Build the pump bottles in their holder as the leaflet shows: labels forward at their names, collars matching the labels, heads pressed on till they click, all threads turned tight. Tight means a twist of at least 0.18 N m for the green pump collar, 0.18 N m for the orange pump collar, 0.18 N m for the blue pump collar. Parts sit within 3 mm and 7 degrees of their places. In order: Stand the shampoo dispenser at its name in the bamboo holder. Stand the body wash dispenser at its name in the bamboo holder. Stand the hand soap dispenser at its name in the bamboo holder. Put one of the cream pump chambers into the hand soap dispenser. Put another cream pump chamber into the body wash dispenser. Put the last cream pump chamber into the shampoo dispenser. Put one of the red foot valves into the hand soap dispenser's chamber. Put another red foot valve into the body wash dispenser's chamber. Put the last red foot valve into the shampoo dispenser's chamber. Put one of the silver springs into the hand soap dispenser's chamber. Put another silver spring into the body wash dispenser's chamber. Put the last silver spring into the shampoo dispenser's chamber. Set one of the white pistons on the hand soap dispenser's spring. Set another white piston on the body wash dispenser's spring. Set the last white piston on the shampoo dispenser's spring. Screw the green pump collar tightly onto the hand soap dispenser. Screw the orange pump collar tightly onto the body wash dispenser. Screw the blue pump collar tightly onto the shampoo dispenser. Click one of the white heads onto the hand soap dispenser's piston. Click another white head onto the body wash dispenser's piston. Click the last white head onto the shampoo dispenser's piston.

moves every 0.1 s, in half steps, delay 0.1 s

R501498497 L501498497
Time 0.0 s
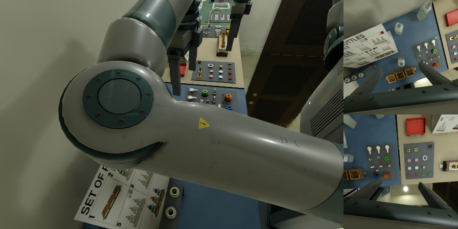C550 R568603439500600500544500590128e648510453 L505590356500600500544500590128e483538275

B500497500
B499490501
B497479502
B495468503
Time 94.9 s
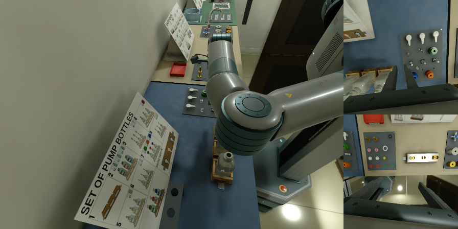C550 R606603507500600500538500592128e685510526 L535641379501600499521501598024e529569295

L478564546502504501500
L488542524
L496522509
hold
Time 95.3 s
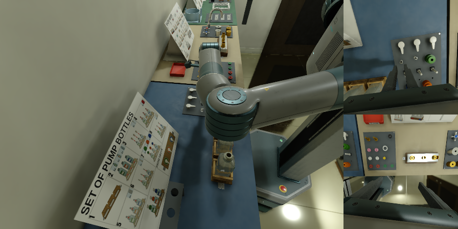C550 R606604507500600500538500592128e685510526 L531653389501600499523501597024e527575305

hold
hold
hold
L498524499
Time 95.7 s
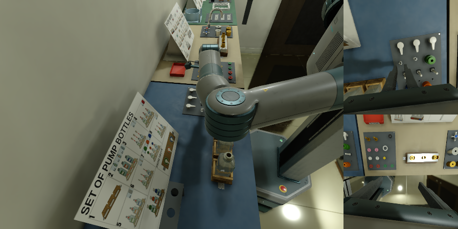C550 R606603507500600500538500592128e685510526 L531654389500600500524500597024e527575305

L496550501
L498566501
L498560501
L499540498
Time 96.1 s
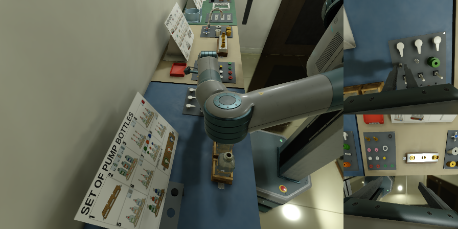C550 R606603507500600500538500592128e685510526 L530662390501600500524500597024e527579306

L499520498
L501506498
hold
hold
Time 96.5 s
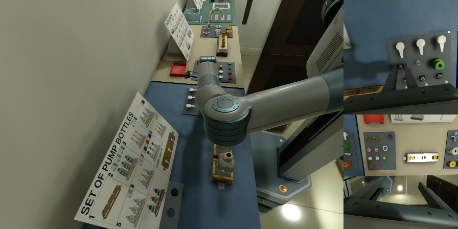C550 R606603507500600500538500592128e685510526 L530666390500600500524500597024e527583306

hold
L502498499501500502476
hold
hold
hold
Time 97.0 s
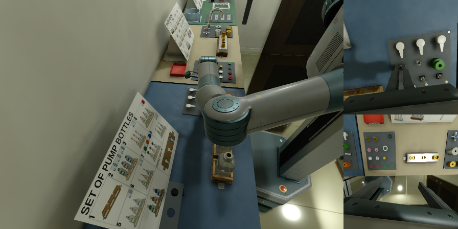C550 R606603507500600500538500592128e685510526 L530666390500600500524500597012e527583306

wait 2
L501496498
L501494498
L501480496
L501458496
L503430480
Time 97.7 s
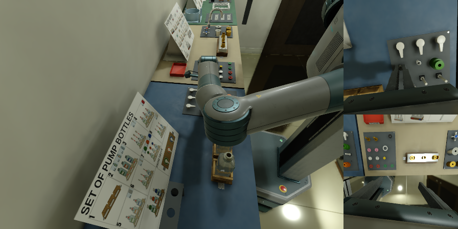C550 R606603507500600500538500592128e685510526 L530665390500600500524500597012e527582306

L506410457e507444454
L509404431
L511408409499500498500
L513416396
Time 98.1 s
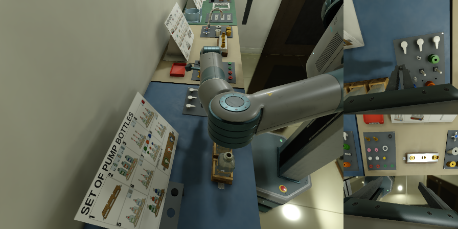C550 R606603507500600500538500592128e685510526 L531650382499600501524500597012e529572294

L512422390
L513426388
L515430385
L514434383
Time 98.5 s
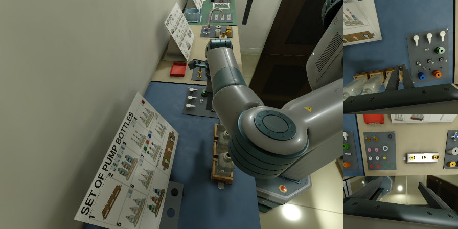C550 R606603507500600500538500592128e685510526 L532636363499600501524499597012e538566275

L515440379e573482393
L514446375e581484397
L516452375
L515458373
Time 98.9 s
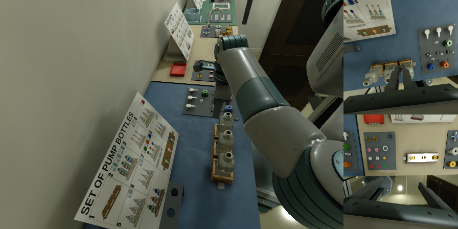C550 R606603507500600500538500592128e685510526 L535625342499600501524499597012e553563255

L515460373
L514464375
L514468383
L513482400
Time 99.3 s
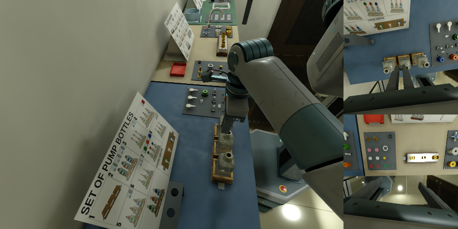C550 R606603507500600500538500592128e685510526 L537619319500600501524499597012e571567240

L510502426
L506516455
L502516479
hold
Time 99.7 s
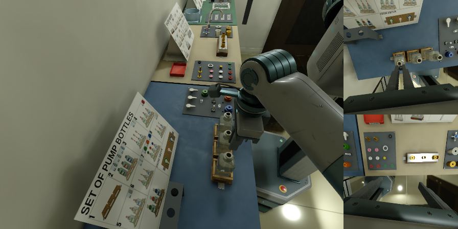C550 R606603507500600500538500592128e685510526 L538619307500600500524500597012e579569234

hold
hold
hold
hold
hold
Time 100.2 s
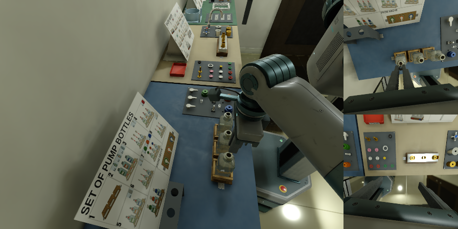C550 R606603507500600500538500592128e685510526 L538620307500600500524500597012e579569234

L502498501
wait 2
L502522501
L502544501
L502552499
L502544499
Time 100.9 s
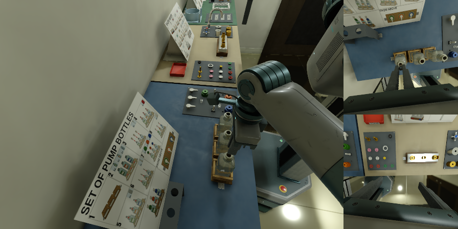C550 R606603507500600500538500592128e685510526 L538625307500600500524500597012e579570234

L502532499
L502526499
L502514501
L502506501
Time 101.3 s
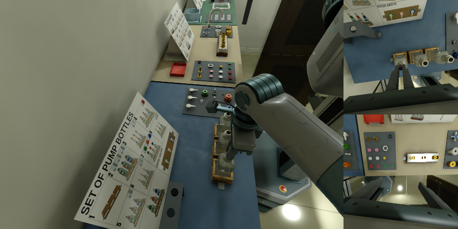C550 R606603507500600500538500592128e685510526 L538631307500600500524500597012e580571234

hold
hold
hold
L502498499500500500512
hold
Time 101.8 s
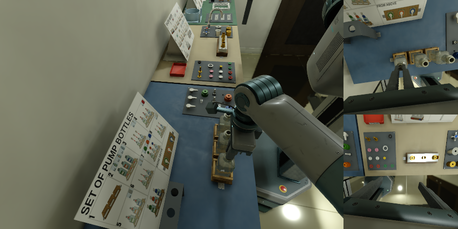C550 R606603507500600500538500592128e685510526 L538631307500600500524500597012e580571234

hold
hold
hold
L502494499
L504484505
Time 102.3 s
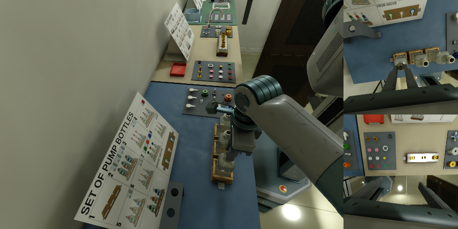C550 R606603507500600500538500592128e685510526 L538631307500600500524500597024e580571234

L504470515500502500500
L509466539500506500500
L516474568500512500500
L520488596500518500500e420480553
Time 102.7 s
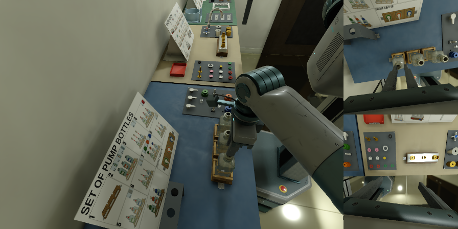C550 R606603507500600500538500592128e685510526 L539627311500600500526500597024e578570235

L523496614500524500500e404474570
L526500624500530500500e396472585
L528500625500532500500e394474595
L528502625500534500500e396476607
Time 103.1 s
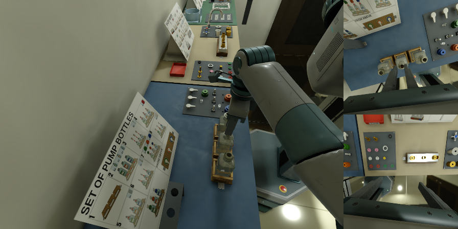C550 R606603507500600500538500592128e685510526 L543627334500600499542501591024e557565251

L528502625502534499500e403478616
L526508626502534499500
L526514626502536499500
L526526624502536499500
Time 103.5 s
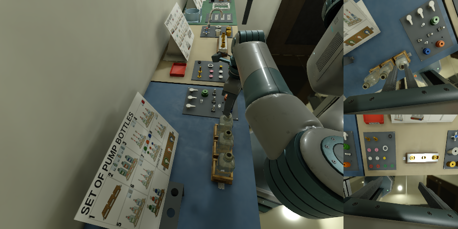C550 R606603507500600500538500592128e685510526 L547628356500600499560501580024e540562272

L526540619502534499500e433512634
L524554612502534499500e444524629
L523566606502532499500e454530620
L521572600502530499500
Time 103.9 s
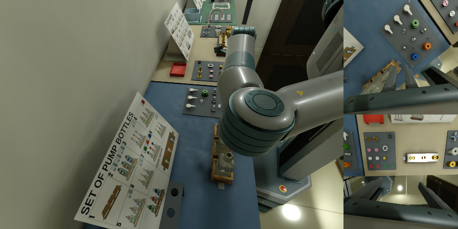C550 R606603507500600500538500592128e685510526 L552637377500600499576500565024e529565296

L520576596502528501500
L518572582502524501500
L514568561502518501500
L509552537502512501500
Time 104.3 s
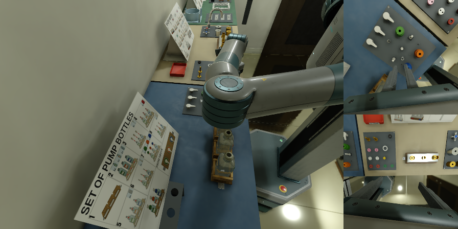C550 R606603507500600500538500592128e685510526 L555650392500600499585500553024e525573314

L504530515
hold
L499502498
hold
